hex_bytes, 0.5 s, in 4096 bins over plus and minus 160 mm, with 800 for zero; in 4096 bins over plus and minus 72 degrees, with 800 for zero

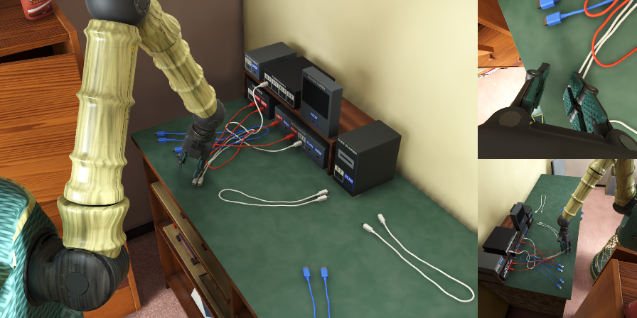R -172 993 1225, -31 93 21, 93 34 -16, 36. Base. Camera 1862, -2 62 78, 100 3 0

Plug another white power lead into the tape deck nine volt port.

7E890C81580F8067F6AD8800800800
